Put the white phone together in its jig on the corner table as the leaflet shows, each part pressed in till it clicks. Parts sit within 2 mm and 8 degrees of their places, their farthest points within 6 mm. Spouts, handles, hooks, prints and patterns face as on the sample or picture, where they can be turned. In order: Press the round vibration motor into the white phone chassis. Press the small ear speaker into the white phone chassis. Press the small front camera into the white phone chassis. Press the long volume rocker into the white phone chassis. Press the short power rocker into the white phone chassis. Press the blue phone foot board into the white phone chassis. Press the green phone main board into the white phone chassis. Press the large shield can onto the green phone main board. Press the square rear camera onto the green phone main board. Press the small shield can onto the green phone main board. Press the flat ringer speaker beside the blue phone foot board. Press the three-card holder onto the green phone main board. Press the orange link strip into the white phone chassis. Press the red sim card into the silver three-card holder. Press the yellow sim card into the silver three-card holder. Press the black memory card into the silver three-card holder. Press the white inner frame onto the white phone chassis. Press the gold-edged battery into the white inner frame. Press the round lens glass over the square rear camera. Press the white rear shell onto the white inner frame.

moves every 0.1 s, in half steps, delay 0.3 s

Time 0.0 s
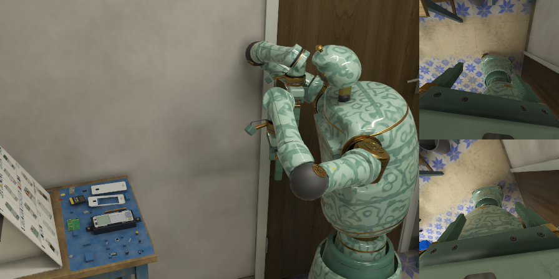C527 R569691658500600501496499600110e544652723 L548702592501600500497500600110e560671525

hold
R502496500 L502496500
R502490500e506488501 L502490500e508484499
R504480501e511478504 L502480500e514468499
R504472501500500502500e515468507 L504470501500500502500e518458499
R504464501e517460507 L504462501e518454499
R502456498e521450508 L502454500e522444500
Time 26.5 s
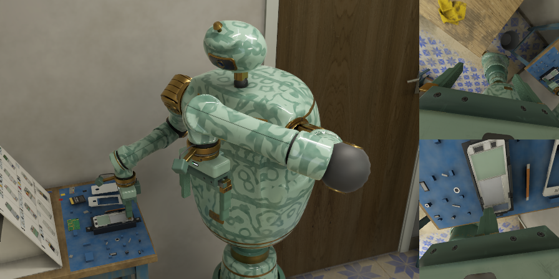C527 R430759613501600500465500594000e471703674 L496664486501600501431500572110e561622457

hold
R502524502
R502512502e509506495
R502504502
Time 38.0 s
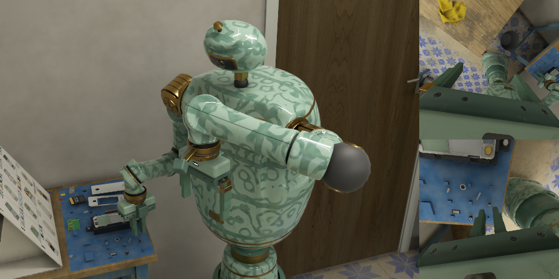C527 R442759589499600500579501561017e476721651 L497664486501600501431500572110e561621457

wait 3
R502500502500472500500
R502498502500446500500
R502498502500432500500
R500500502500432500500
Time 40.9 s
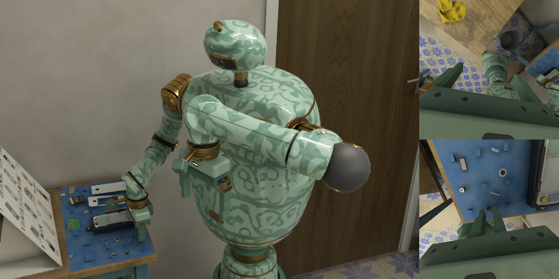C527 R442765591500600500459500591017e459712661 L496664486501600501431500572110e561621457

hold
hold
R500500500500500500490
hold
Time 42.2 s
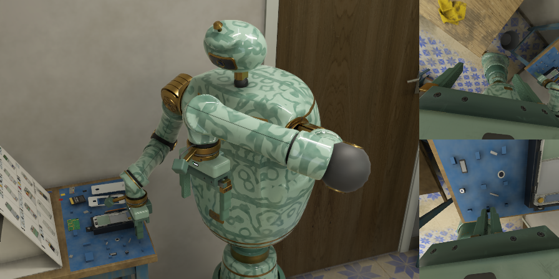C527 R441761591500600500459500591007e458711662 L497664486501600501431500572110e561621457

R403500556500506500500e484472520
R405502554e486480512
R416506548502504500500e489490504
R430510540
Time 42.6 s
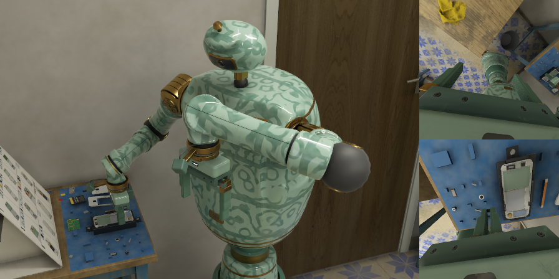C527 R424755601500600500462500593007e451702668 L496664486501600501431500572110e561622457

R453514526500502502500
R475516516500502502500
R491510506
R498504502
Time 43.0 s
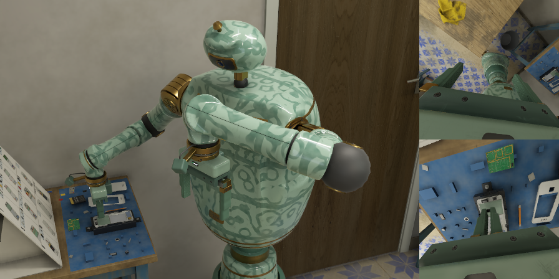C527 R406756611501600500465500594007e448700670 L496664486501600501431500572110e561621457

hold
hold
hold
hold
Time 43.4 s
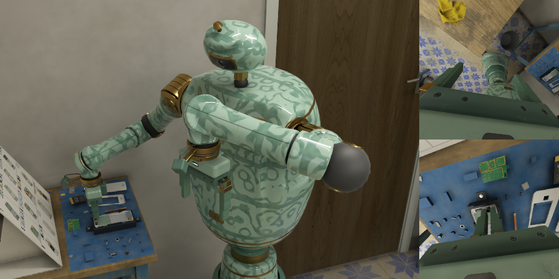C527 R402759613500600500466500594007e449700669 L496664486501600501431500572110e561622457

hold
R502504500
R502510500
R502512500
R502510500
R502506500
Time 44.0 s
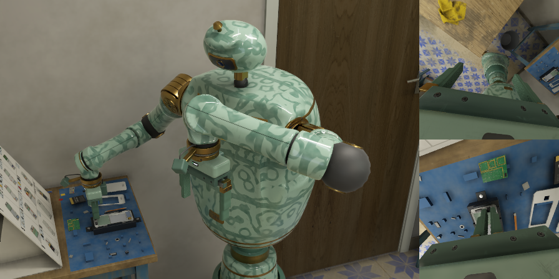C527 R402759613500600500466500594007e449701669 L496664486501600501431500572110e561621457

R502502500500500500505
hold
hold
R500500500
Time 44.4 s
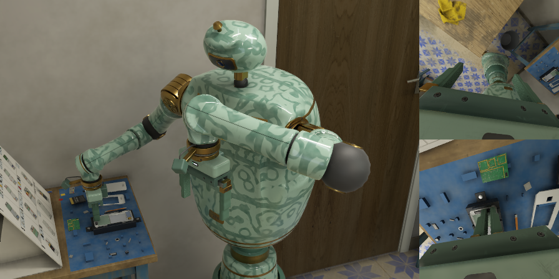C527 R403761613500600500466500594007e450702668 L496664486501600501431500572110e561621457

R500498500
R500492500
R500484500
R499488504
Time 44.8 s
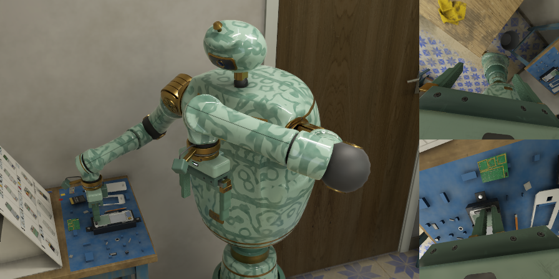C527 R403761613500600500466500594012e450702669 L496664486501600501431500572110e561621457

R499496506
R499500506
hold
R500500500
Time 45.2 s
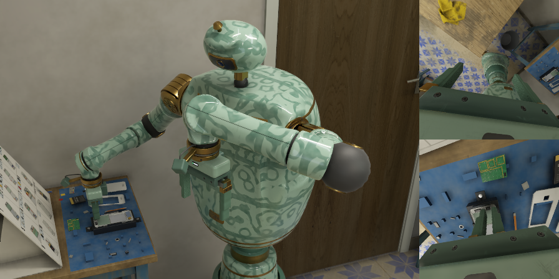C527 R402759613500600500466499594012e449700669 L496664486501600501431500572110e561621457

R500500500500500500488
hold
hold
hold
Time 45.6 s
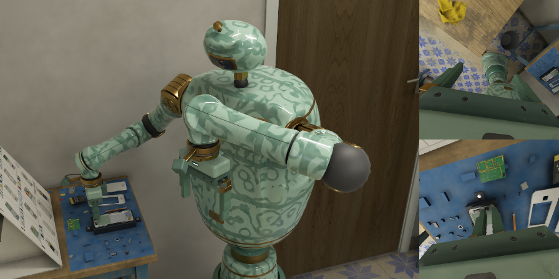C527 R402759614500600500466500594010e449700670 L496664486501600501431500572110e561622457

hold
R500508500
R500518500
R502526500e512520488
R502530500
R502532500
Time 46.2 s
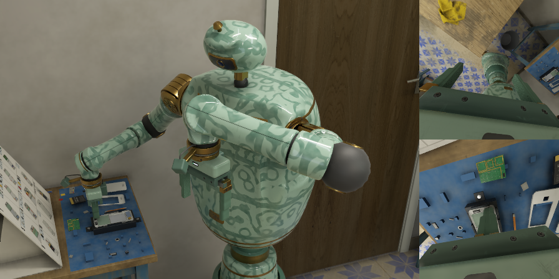C527 R402761614500600500466500594000e449700669 L496664486501600501431500572110e561621457

R502530500
R502518500
R502506500
R502504500
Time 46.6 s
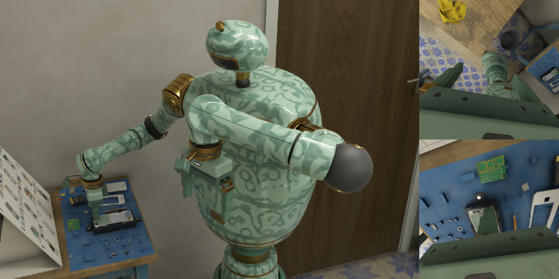C527 R402761614498600500466499594000e450702668 L497664486501600501431500572110e561622457

hold
hold
hold
R507490495500494500500
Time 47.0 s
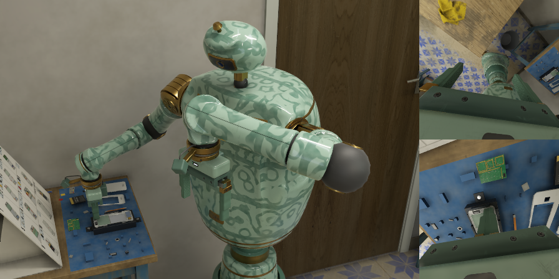C527 R402761614500600500466500594000e450702669 L496664486501600501431500572110e561622457

R518478489500486500513
R541478475500464500500
R564488461500442498500e504500501
R569496455500430500500e505508495
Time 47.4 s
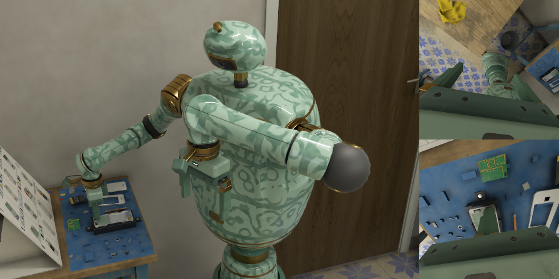C527 R403760613499600500463499593000e450701669 L496664486501600501431500572110e561622457

R567498455498426500500e501508492
R567500457500426498500e498510489
R567500457500428498500
R562506458500434500500
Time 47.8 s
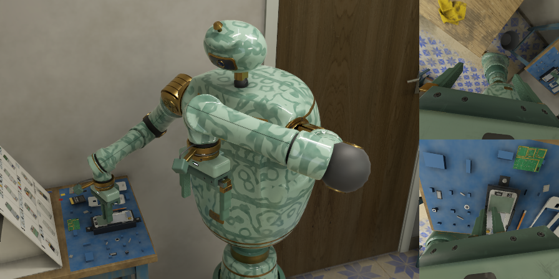C527 R416758605499600500429499570013e450701670 L497664486501600501431500572110e561621457

R557510463498442500500
R541514475498460498500
R525516486500478498500e512516488
R509510494500490500500e512512492
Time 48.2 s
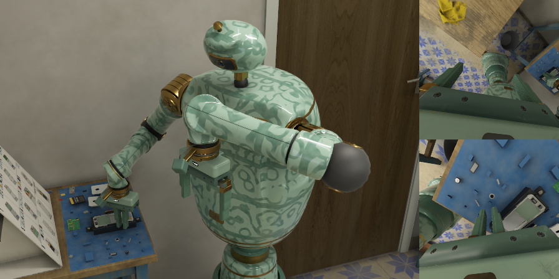C527 R429758597499600501404499526013e449703667 L496664486501600501431500572110e561621457

Re504506499
hold
hold
hold
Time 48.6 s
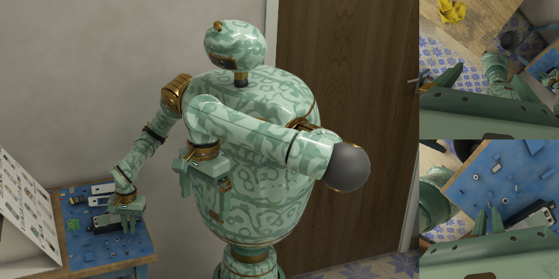C527 R433761594500600500401500511013e451706664 L496664486501600501431500572110e561621457

hold
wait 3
R502520502
R502536502500498500500
R502536502
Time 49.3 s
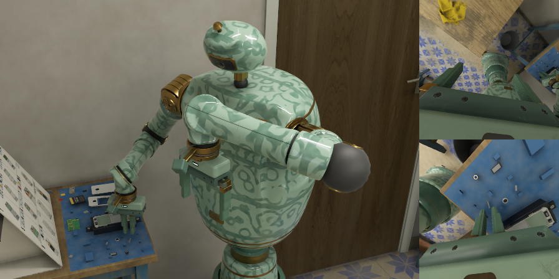C527 R433761594500600500401500511013e451706664 L496664486501600501431500572110e561622457

R500526500
R500516500
R500510500
hold
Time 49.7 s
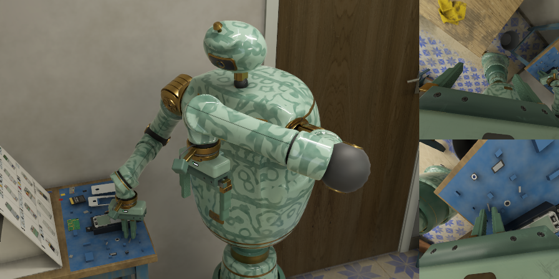C527 R433766594500600500401500510013e453708664 L496664486501600501431500572110e561622457

hold
hold
R500502500500500500487
hold
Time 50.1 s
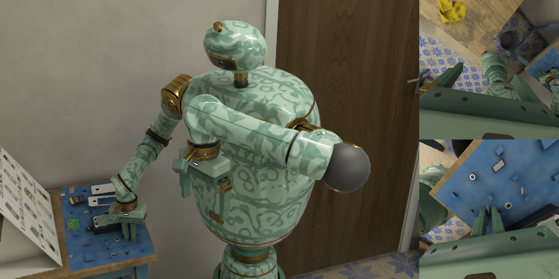C527 R433769594500600500401500510013e454708664 L497664486501600501431500572110e561622457

hold
hold
R500494502500506500500
R497476506500512500500
R496466513500528500500
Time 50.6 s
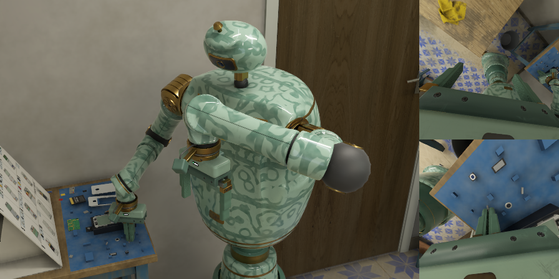C527 R433769594500600500401500510002e454708664 L497664486501600501431500572110e561622457

R492466523500548500500e509488518
R489474528500560500500e517490519
R488478530500564500500e519490520
R488482532500566500500e519488520
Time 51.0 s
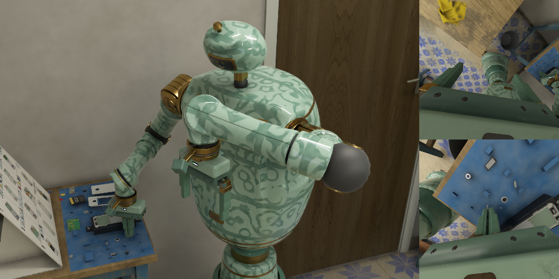C527 R433764596500600500403500525002e453707665 L496664486501600501431500572110e561622457

R488484532502566500500e521490518
R488488534502564500500e522490516
R487490536500564500500e525492517
R490496533500556500500e524494514
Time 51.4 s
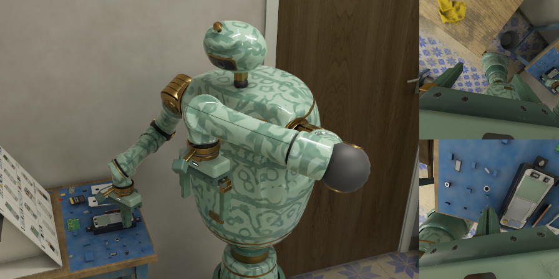C527 R430759602500600499425500566002e457704670 L496664486501600501431500572110e561622457

R492504523500540500500e521500506
R496506513502524500500
R499504506
hold
